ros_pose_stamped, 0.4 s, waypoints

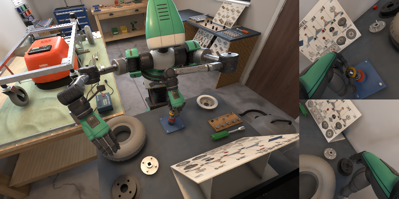R 629 -360 198, 0 0 -100, 79 61 0, 96, tips 15 -12 123, 21 106 124, 4 106 125, -13 107 122, -28 104 102. L 472 -35 94, 0 -1 -100, -99 -16 0, 18, tips 18 -23 107, 18 -68 108, 6 -45 64, -10 -42 58, -21 -42 52. Base. Camera 959 -212 690, -72 8 -69, 17 98 -7
right_pose: {position: {x: 0.6293, y: -0.3604, z: 0.1982}, orientation: {x: -0.443, y: -0.896, z: -0.002, w: 0.001}}
right_gripper: {position: 0.0960}
right_thumb: {thumb_x: 0.0149, thumb_y: -0.0120, thumb_z: 0.1231}
right_index: {index_x: 0.0211, index_y: 0.1057, index_z: 0.1242}
right_middle: {middle_x: 0.0039, middle_y: 0.1063, middle_z: 0.1253}
right_ring: {ring_x: -0.0125, ring_y: 0.1067, ring_z: 0.1216}
right_little: {little_x: -0.0281, little_y: 0.1044, little_z: 0.1022}
left_pose: {position: {x: 0.4716, y: -0.0353, z: 0.0938}, orientation: {x: 0.763, y: -0.647, z: 0.004, w: 0.004}}
left_gripper: {position: 0.0181}
left_thumb: {thumb_x: 0.0179, thumb_y: -0.0233, thumb_z: 0.1074}
left_index: {index_x: 0.0176, index_y: -0.0679, index_z: 0.1076}
left_middle: {middle_x: 0.0063, middle_y: -0.0449, middle_z: 0.0641}
left_ring: {ring_x: -0.0097, ring_y: -0.0420, ring_z: 0.0578}
left_little: {little_x: -0.0213, little_y: -0.0416, little_z: 0.0524}
base: {forward: 0.0000, left: 0.0000, turn_left: 0.000}

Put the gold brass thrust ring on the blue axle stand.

right_pose: {position: {x: 0.6299, y: -0.3600, z: 0.1982}, orientation: {x: -0.443, y: -0.896, z: -0.002, w: 0.001}}
left_pose: {position: {x: 0.4712, y: -0.0373, z: 0.0798}, orientation: {x: 0.762, y: -0.646, z: 0.023, w: 0.020}}
left_gripper: {position: 0.0125}
left_thumb: {thumb_x: 0.0181, thumb_y: -0.0265, thumb_z: 0.1060}
left_index: {index_x: 0.0183, index_y: -0.0631, index_z: 0.1054}
left_middle: {middle_x: 0.0063, middle_y: -0.0449, middle_z: 0.0640}
left_ring: {ring_x: -0.0099, ring_y: -0.0414, ring_z: 0.0578}
left_little: {little_x: -0.0210, little_y: -0.0416, little_z: 0.0523}
base: {forward: -0.0003, left: -0.0001, turn_left: 0.000}
